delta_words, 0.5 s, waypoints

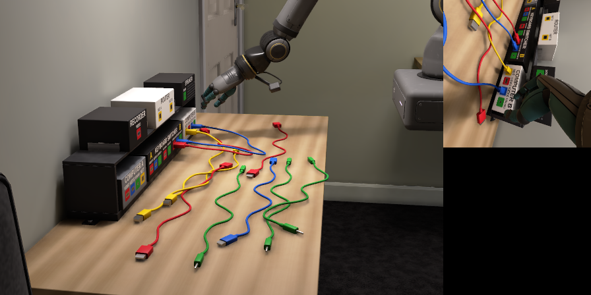R -31 319 1505, -44 74 51, -76 -1 -65, 16, tips 13 19 104, 13 60 105, 5 36 62. Base. Camera 1165, 0 28 96, 100 1 0

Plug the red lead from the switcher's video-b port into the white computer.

R left 13 down 12 away 35 cw 16 tipright 1t500500500i500500500m500500500 B500500500
